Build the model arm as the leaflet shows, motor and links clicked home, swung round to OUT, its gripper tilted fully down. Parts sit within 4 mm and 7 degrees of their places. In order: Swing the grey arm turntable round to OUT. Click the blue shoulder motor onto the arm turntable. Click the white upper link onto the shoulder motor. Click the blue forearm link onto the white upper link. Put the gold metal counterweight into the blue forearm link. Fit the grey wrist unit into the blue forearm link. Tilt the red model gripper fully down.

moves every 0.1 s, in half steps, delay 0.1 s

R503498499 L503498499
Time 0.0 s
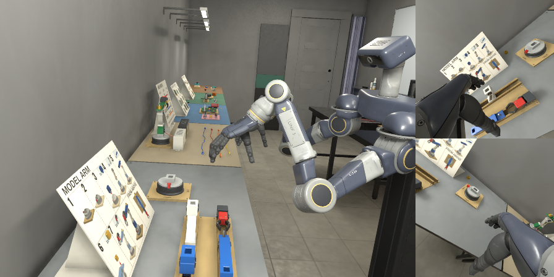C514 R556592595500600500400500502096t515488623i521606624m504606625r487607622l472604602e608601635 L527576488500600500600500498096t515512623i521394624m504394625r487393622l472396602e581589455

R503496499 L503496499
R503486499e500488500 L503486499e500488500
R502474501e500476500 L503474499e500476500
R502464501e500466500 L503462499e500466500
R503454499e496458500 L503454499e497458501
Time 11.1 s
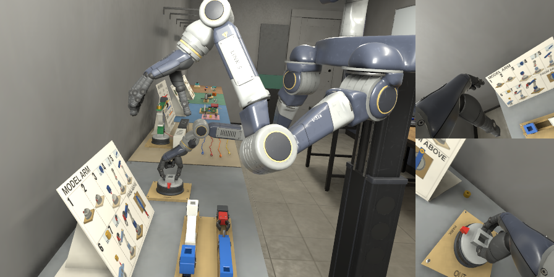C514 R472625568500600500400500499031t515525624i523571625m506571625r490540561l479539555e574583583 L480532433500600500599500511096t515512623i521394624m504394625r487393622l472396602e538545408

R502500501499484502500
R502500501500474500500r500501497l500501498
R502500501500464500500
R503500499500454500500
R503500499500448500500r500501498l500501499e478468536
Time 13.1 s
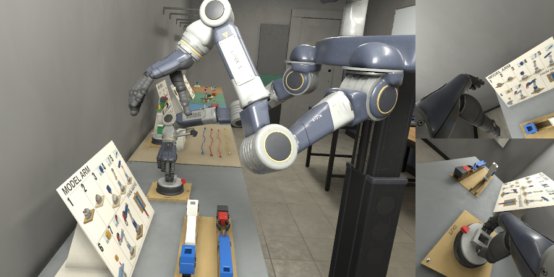C514 R471625569500600499504499400031t516525624i523571625m505570625r490542556l478542551e540558589 L480532433500600500599500511096t515512623i521394624m504394625r487393622l472396602e538545408

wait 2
Rt498522493i499488497m500489496
Rt499509498i499496499m500496499
Rt500499500i500501500m500501500
Rt500498500i500502500m500502500
Rt500497500i500503500m500503500
Rt500497500i500504500m500504500
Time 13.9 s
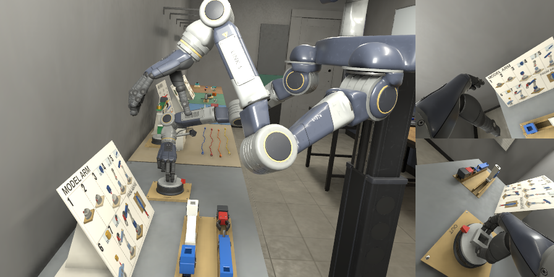C514 R471625569500600499506499400035t517522624i524573625m505572626r490543556l478542551e540558588 L480532433500600500599500511096t515512623i521394624m504394625r487393622l472396602e538545408

Rt499489500i500509500m500509500r500500503l500499501
Rt499491500i500506500r500498506l501498505
Rm501505500r500499504l500498504
Rt499498500r500498505l501498506
R503496497r500499504e497492503
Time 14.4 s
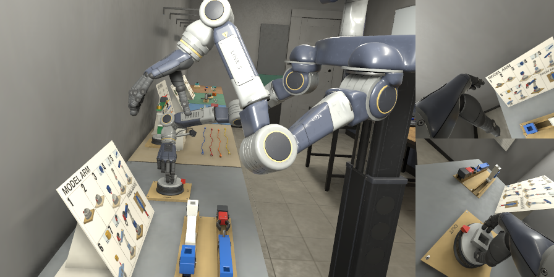C514 R471625569500600499507499400053t516513624i523581625m506581626r490542561l478540555e540558588 L480532433500600500599500511096t515512623i521394624m504394625r487393622l472396602e538545408

R504480491502502501500r500498503l501500504
R505460483502506501500r500500502l500500502
R511450459500514500500r500500502
R517448435498522499500
R520454419500528500500
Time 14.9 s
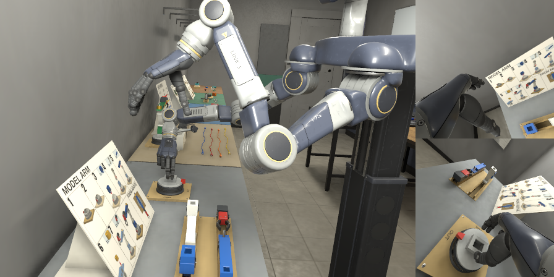C514 R473617562500600500499500400054t515512624i523581625m506581626r490540565l478539559e547560593 L480532433500600500599500511096t515512623i521394624m504394625r487393622l472396602e538545408

R519460410500532500500e533524505
R520464404498534499500e523520501
R520466404498534499500
R520466404500534500500
R521466405500534500500
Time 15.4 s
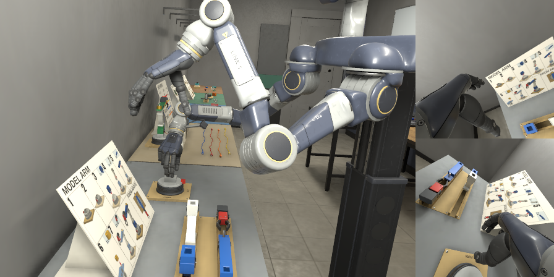C514 R477608540500600500472500404054t515512624i523581625m506581626r490540566l478539560e553565594 L480532433500600500599500511096t515512623i521394624m504394625r487393622l472396602e538545408

R521466405498534499500
R521466407498534499500e481504479
R521466407500534500500e472500475
R519466406500536500500e462500466
R520468404498536499500e455500457
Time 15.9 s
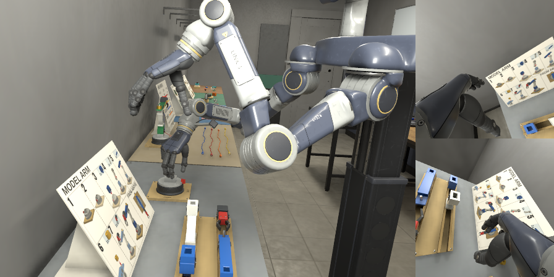C514 R483598512500600501441501420054t515512624i523581625m506581626r490540566l478539560e548568586 L480532433500600500599500511096t515512623i521394624m504394625r487393622l472396602e538545408

R521466405500534500500
R521468405500534500500
R521472405499534502500
R521484405499536502500
R520498404500536500500e455488411
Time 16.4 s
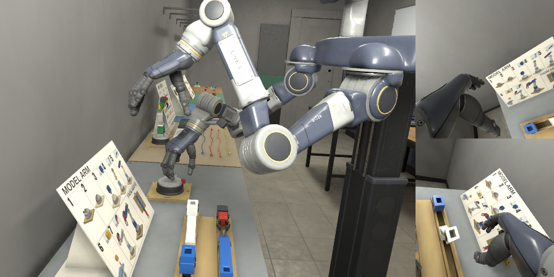C514 R489590486500600500418500443054t515512624i523581625m506581626r490540566l478539560e534567567 L480532433500600500599500511096t515512623i521394624m504394625r487393622l472396602e538545408

R519518406498534499500e465488409
R520532408498532499500
R519546415500532500500
R520554419499530502500
R519558421499528502500
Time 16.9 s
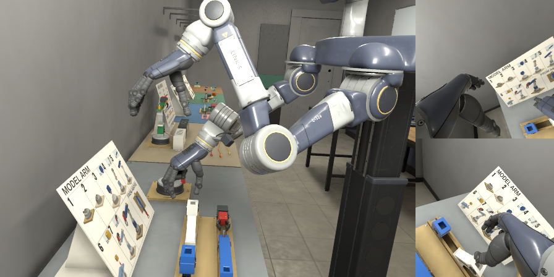C514 R494598460501600500404501471054t515512624i523581625m506581626r490540566l478539560e530566542 L480532433500600500599500511096t515512623i521394624m504394625r487393622l472396602e538545408

R518558423500528500500e508492410
R517554429500526500500e511488413
R514548436499524502500e517486420
R512538451497518501500
R509526465497514501500
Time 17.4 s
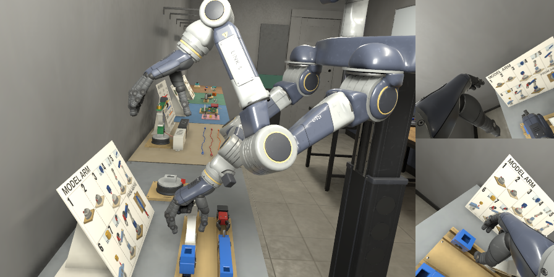C514 R498613441501600501400501495054t515512624i523581625m506581626r490540566l478539560e534563520 L480532433500600500599500511096t515512623i521394624m504394625r487393622l472396602e538545408

R505512483
R503502497
hold
R503500503500500500500
hold
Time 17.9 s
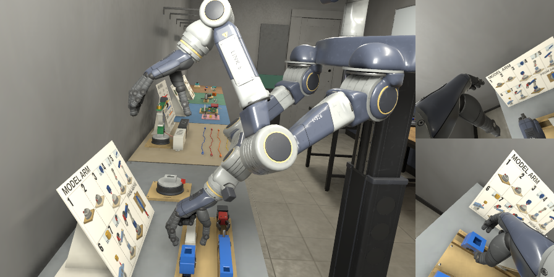C514 R499616437500600499400500500054t515512624i523581625m506581626r490540566l478539560e535563516 L480532433500600500599500511096t515512623i521394624m504394625r487393622l472396602e538545408

R502500501
R499508502
R499520502
R501530503
R501536503502502501500
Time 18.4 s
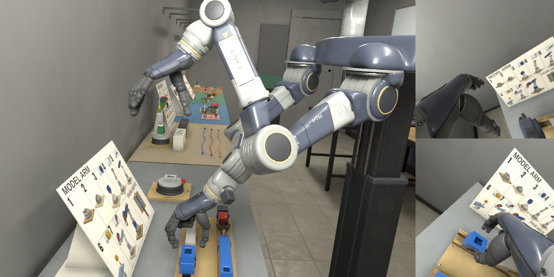C514 R498619437501600500400501500054t515512624i523581625m506581626r490540566l478539560e536564516 L480532433500600500599500511096t515512623i521394624m504394625r487393622l472396602e538545408

R501530503
R501518503
R504508502
R503502503
hold
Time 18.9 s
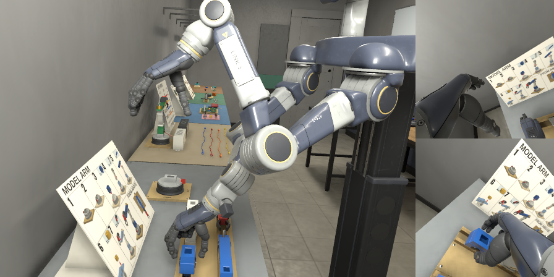C514 R498625437500600501400500501054t515512624i523581625m506581626r490540566l478539560e538564515 L480532433500600500599500511096t515512623i521394624m504394625r487393622l472396602e538545408

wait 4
R503498503
hold
hold
hold
Rt500505500i500495500m500495500
hold
Rt500505500i500495500m500495500
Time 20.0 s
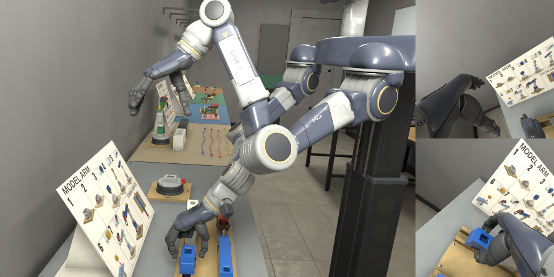C514 R498625437500600501400500501047t515515624i523577625m506578626r490540566l478539560e538565515 L480532433500600500599500511096t515512623i521394624m504394625r487393622l472396602e538545408

Rt500504500i500495500m500494500
Rt500504500i500495500m500494500
Rt500504500i500495500m500494500
Rt500504500i500495500m500494500
Rt500504500i500495500m500494500
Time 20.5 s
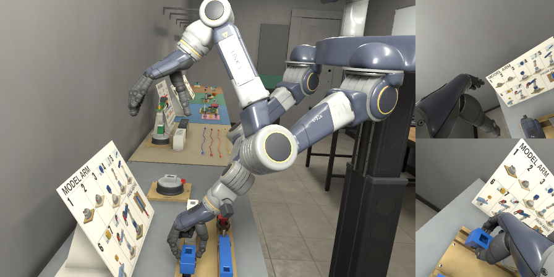C514 R498625437500600501400500501035t515520624i523571625m506570626r490540566l478539560e538565515 L480532433500600500599500511096t515512623i521394624m504394625r487393622l472396602e538545408

Rt500499500i500495500m500499500
Rt500505499i500498499m500497498
Rt501517496i499494498m499492497r500500498l501501498
Rt502528492i499489497m499488495r500500497
R501496503t503529491i498487497m499486495l501501497
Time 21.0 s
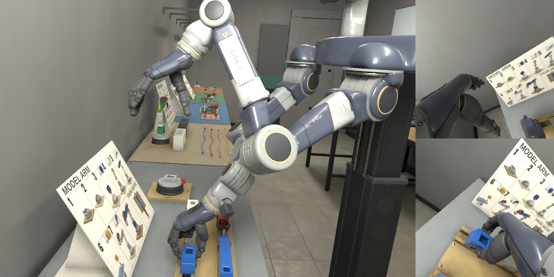C514 R498625437500600501400500501031t515522624i524568625m506568625r490540564l479540558e538565515 L480532433500600500599500511096t515512623i521394624m504394625r487393622l472396602e538545408

R501488503t503529491i498486496m500485494r500500497
R501474503r500500497l500500498
R501462503l500500498
R501456503t502528491i499486496r500500497l500500498
R501456503
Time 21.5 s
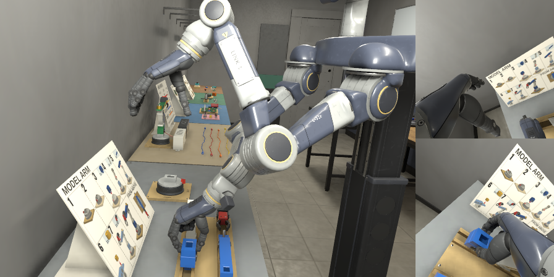C514 R498618437500600501400500501030t515523624i523568625m507568625r490540560l479540555e536563516 L480532433500600500599500511096t515512623i521394624m504394625r487393622l472396602e538545408

R501466503r500501497l500501498
R504482502
hold
Rr500501498l500501498
hold
R499490513499496502500
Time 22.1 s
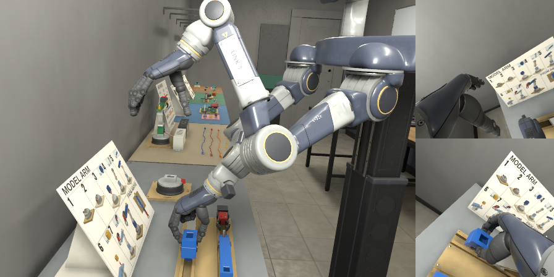C514 R498614437500600501400500501030t515523624i524568625m507568625r490542557l478542552e535562516 L480532433500600500599500511096t515512623i521394624m504394625r487393622l472396602e538545408

R495472531499490502500r499501499e481502540
R492452553500484500500e472502564
R490434570501478498500
R488426580501474498500
R485424581500472500500
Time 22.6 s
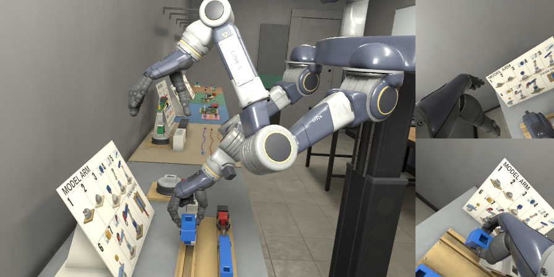C514 R496603449500600500401500487030t515523624i524568625m507568625r489542556l478542551e530564533 L480532433500600500599500511096t515512623i521394624m504394625r487393622l472396602e538545408

R488426580500472500500
R488426580501472498500e489488582
R485432585501470498500e493486586
R484446593500468500500e504492591
R483464600500466500500e520502596
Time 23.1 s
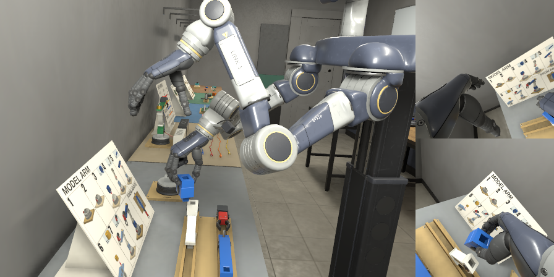C514 R491584472500600500408500460030t515523624i524568625m507568625r489542556l478542551e528562557 L480532433500600500599500511096t515512623i521394624m504394625r487393622l472396602e538545408

R481484605501466498500e535508596
R480504607501464498500e548514590
R481518605500464500500e557518581
R482526603500464500500e557516570
R482528603500464500500
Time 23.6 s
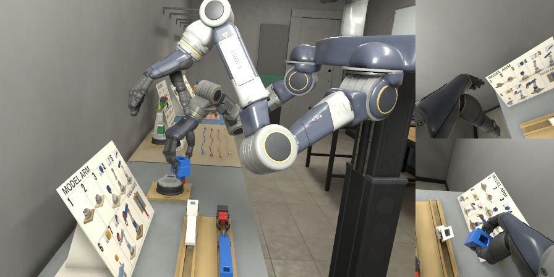C514 R485583500500600500426500432030t515523624i524568625m507568625r489542556l478542551e541566581 L480532433500600500599500511096t515512623i521394624m504394625r487393622l472396602e538545408

R482530603500464500500
R483530601500464500500
R483528601500464500500
R482528603503464499500
R482528603503464499500e504478526
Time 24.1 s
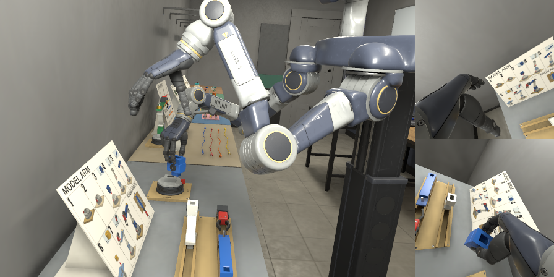C514 R480592528500600500453500412030t515523624i524568625m507568625r489542556l478542551e551567591 L480532433500600500599500511096t515512623i521394624m504394625r487393622l472396602e538545408

R483528601500464500500e497474523
R483530601500464500500t504528491m499486495r500501500e488474517
R483534601502464501500e478470510
R485534591502466501500
R487532577502472501500
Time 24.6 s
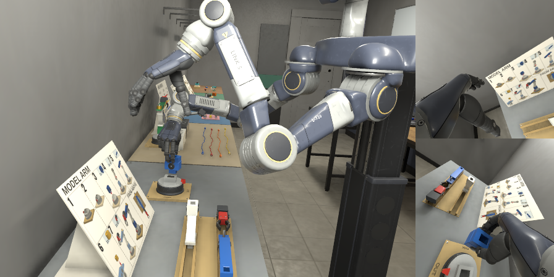C514 R474601556501600500485500401030t516523624i524568625m507567625r490543556l478542551e548559595 L480532433500600500599500511096t515512623i521394624m504394625r487393622l472396602e538545408

R492530560502478501500
R495524541502484501500
R497514523500490500500
R501504509
R502500501502500501500
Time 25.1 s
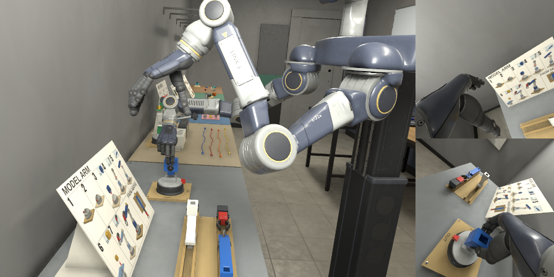C514 R471607568501600500501500400030t516523624i524568625m507567625r490543556l478542551e543556594 L480532433500600500599500511096t515512623i521394624m504394625r487393622l472396602e538545408

R503498499
hold
R503500499t502528491
R502504496501496503500
R502506494
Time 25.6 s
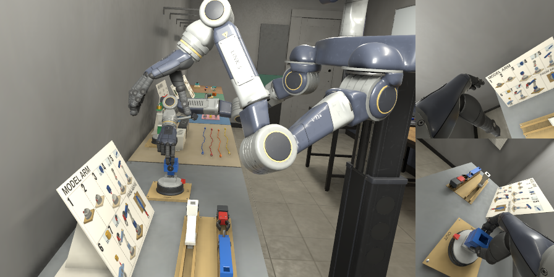C514 R471608569501600501500501400030t516523624i524568625m507567625r490543556l478542551e543556594 L480532433500600500599500511096t515512623i521394624m504394625r487393622l472396602e538545408

R502504496
R503504499
R503506499
R503508499
R503508499
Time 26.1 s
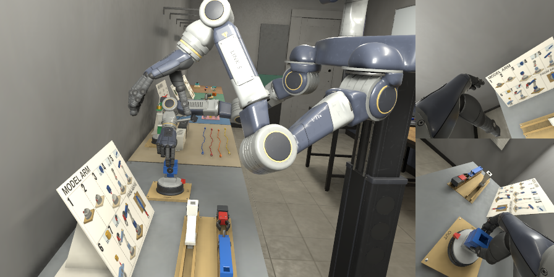C514 R471610568500600501502501400030t516523624i524568625m507567625r490543556l478542551e543557593 L480532433500600500599500511096t515512623i521394624m504394625r487393622l472396602e538545408

R503506499
R503502499
hold
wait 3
R503498497
Rt501528491
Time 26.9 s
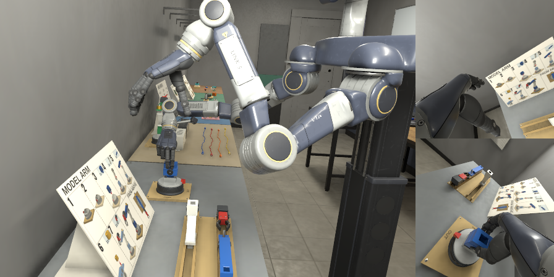C514 R471611568499600501502501400030t516523624i524568625m507567625r490543556l478542551e543557593 L480532433500600500599500511096t515512623i521394624m504394625r487393622l472396602e538545408

hold
hold
R503502497
R503506497500498500500
R503510499
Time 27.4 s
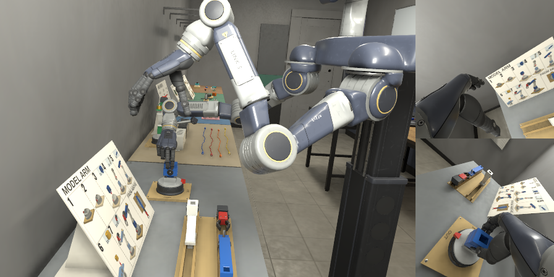C514 R471612568499600501502501400030t515523624i524568625m507568625r490543556l478542551e543558592 L480532433500600500599500511096t515512623i521394624m504394625r487393622l472396602e538545408

R501510498
R501508498
R503506499
R503508497
R503510497
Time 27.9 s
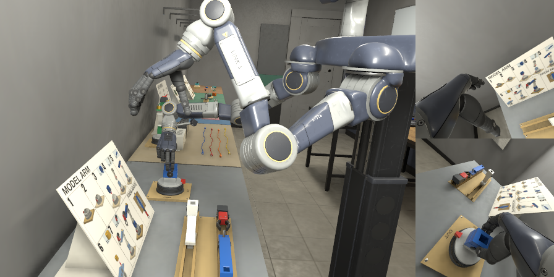C514 R471614568499600501503501400030t515523624i524568625m507567625r490543556l478542551e543558592 L480532433500600500599500511096t515512623i521394624m504394625r487393622l472396602e538545408

hold
R503508499
R503504499
R503500499
R503496499
R503494497
hold
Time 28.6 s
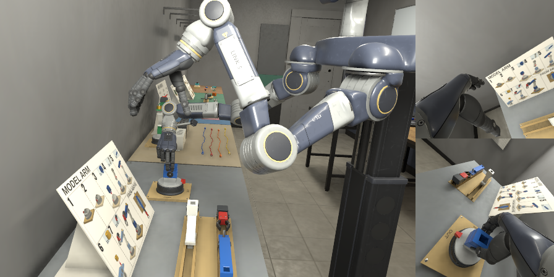C514 R471614568500600501503501400030t515523624i524567625m507567625r490543556l478542551e543558592 L480532433500600500599500511096t515512623i521394624m504394625r487393622l472396602e538545408

hold
Rt501522494i499490497m499490497
Rt500508499i500496499m500496499
Rt500499500i500501500m500501500
Rt500498500i500502500m500502500
Rt500498500i500504500m500503500
Rt500497500i500504500m500504500
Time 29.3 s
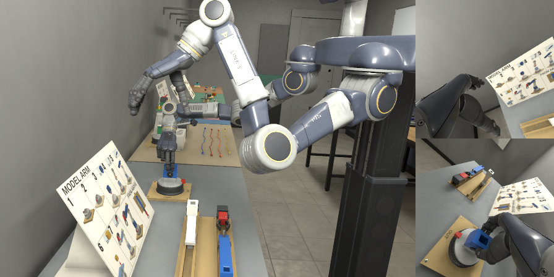C514 R471613568500600501503501400035t515519624i524569625m507569626r490543556l478542551e543558592 L480532433500600500599500511096t515512623i521394624m504394625r487393622l472396602e538545408

Rt500492500i500509500m500510500r500498503l501498502
Rt500494500r500497504l500499503
Rt500497500r500498507l501498506
Rt500501500i500502500l500499504
R503494499r500499503
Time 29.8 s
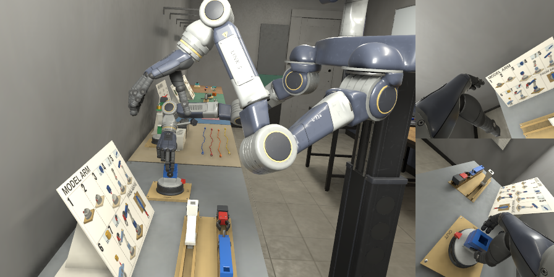C514 R471613568500600501503501400051t515513625i524579625m507579626r490540562l478540556e543558592 L480532433500600500599500511096t515512623i521394624m504394625r487393622l472396602e538545408

R503476497500502500500r500500502l500500502
R504456491500504500500r500500502e505488513
R510444472500514500500e516496518
R516444452500524500500r500500502l501500501
R522462440500530500500l501500501
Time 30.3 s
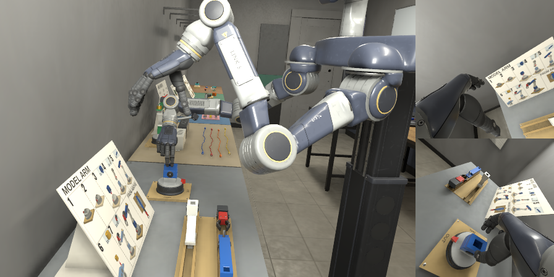C514 R472604564500600501495501400050t515514625i524579625m507579626r490540565l478539558e547558595 L480532433500600500599500511096t515512623i521394624m504394625r487393622l472396602e538545408

R522478433500532500500
R522490429497534501500
R522494429497536501500e528532490
R521494431500536500500e524526491
R521492431500534500500e517526486
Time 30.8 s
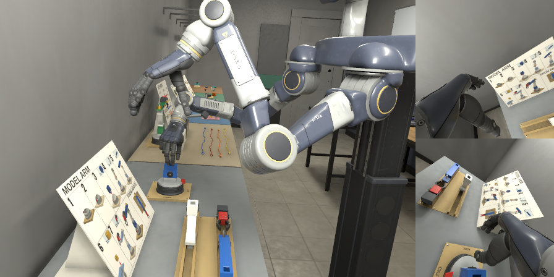C514 R478599545499600501464501407050t515514625i524579625m507579626r490540566l479539559e555567594 L480532433500600500599500511096t515512623i521394624m504394625r487393622l472396602e538545408

R524492430497534501500e514526482
R522494429497534501500
R521494431500536500500
R521494431500536500500
R522494429500534500500
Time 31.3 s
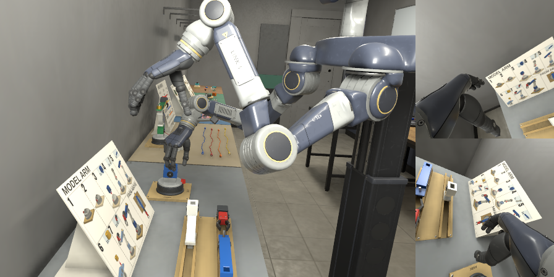C514 R483598526499600501436500423050t515514625i524579625m507579626r490540566l479539559e558574588 L480532433500600500599500511096t515512623i521394624m504394625r487393622l472396602e538545408

R523494431500534500500
R523494431499534502500
R521494431497536501500
R521494431498536499500e468506458
R523494431500534500500e461500455
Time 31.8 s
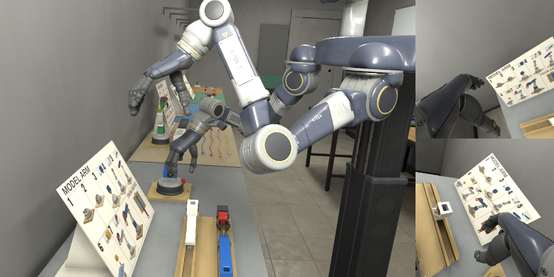C514 R489596507500600500414500448050t515514625i524579625m507579626r490540566l479539559e553578577 L480532433500600500599500511096t515512623i521394624m504394625r487393622l472396602e538545408

R523494431500534500500e459498448
R521496431500536500500
R521498431499536502500
R522502433499534502500
R520510439500532500500
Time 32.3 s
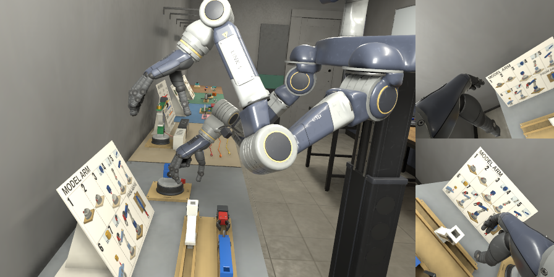C514 R495596488499600500402499479050t515514625i524579625m507579626r490540566l479539559e543577560 L480532433500600500599500511096t515512623i521394624m504394625r487393622l472396602e538545408

R517518444500528500500
R515522456500522500500
R511520470500516500500e491496470
R506512485e493496486
R503504497e498498499
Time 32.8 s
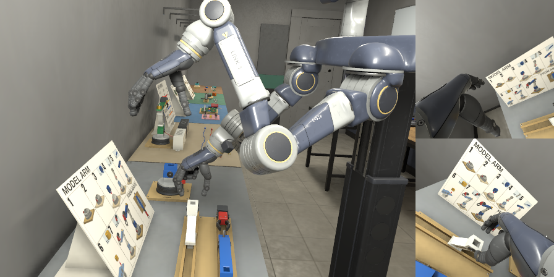C514 R498601476499600501400499500050t515514625i524579625m507579626r490540566l479539559e540576549 L480532433500600500599500511096t515512623i521394624m504394625r487393622l472396602e538545408

hold
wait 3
R501500503
hold
hold
hold
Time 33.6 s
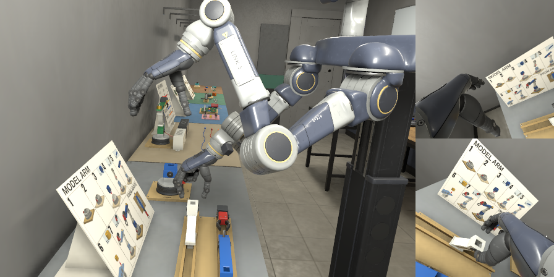C514 R498601476500600501400500500050t515514625i524579625m507579626r490540566l479539559e540576549 L480532433500600500599500511096t515512623i521394624m504394625r487393622l472396602e538545408

R504510502
R504524502498502499500
R503534503
R501536503
R501530503
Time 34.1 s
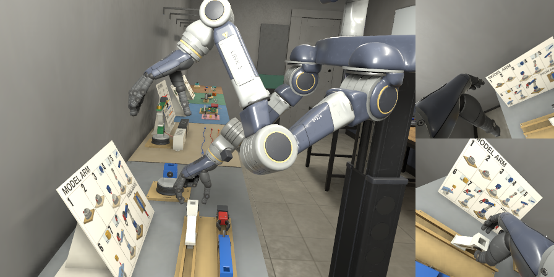C514 R499608476500600500400500501050t515514625i524579625m507579626r490540566l479539559e543579550 L480532433500600500599500511096t515512623i521394624m504394625r487393622l472396602e538545408

R502520501
hold
hold
hold
Rt500505500i500495500m500494500
hold
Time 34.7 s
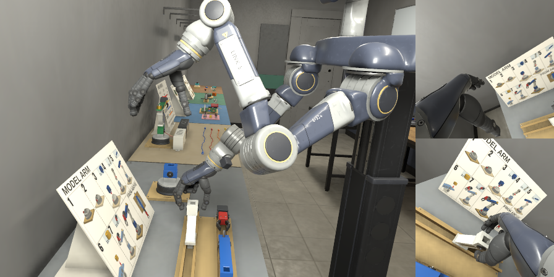C514 R499611476500600500400500501048t515515625i524578625m507578626r490540566l479539559e544579550 L480532433500600500599500511096t515512623i521394624m504394625r487393622l472396602e538545408

Rt500505500i500495500m500494500
Rt500504500i500495500m500494500
Rt500504500i500495500m500494500
Rt500504500i500495500m500494500
Rt500505500i500495500m500494500
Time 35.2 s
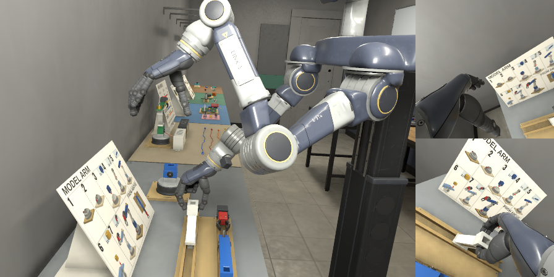C514 R499611476500600500400500501032t515522625i524570625m507568626r490540566l479539559e544579550 L480532433500600500599500511096t515512623i521394624m504394625r487393622l472396602e538545408

Rt500505500i500495500m500494500
Rt500500499i500495500m500499499
Rt500507498i499498499m500496498
Rt501519495i499494498m499492496r500500497l500500498
Rt502529492i498490497m499487495
